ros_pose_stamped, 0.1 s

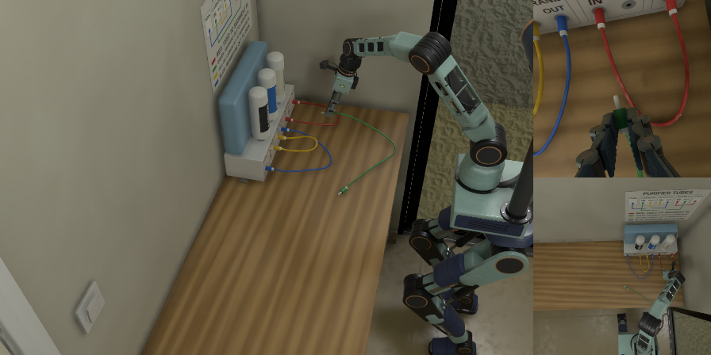R 558 -222 102, 28 2 -96, 8 -100 0, 14. Base. Camera 262 1455 1472, 22 -67 -71, -96 -26 -6
pose: {position: {x: 0.5577, y: -0.2221, z: 0.1021}, orientation: {x: -0.989, y: -0.040, z: -0.140, w: 0.004}}
gripper: {position: 0.0136}
base: {forward: 0.0000, left: 0.0000, turn_left: 0.000}

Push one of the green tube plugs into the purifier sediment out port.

pose: {position: {x: 0.6091, y: -0.2425, z: 0.0942}, orientation: {x: -0.989, y: -0.011, z: -0.148, w: -0.001}}
gripper: {position: 0.0000}
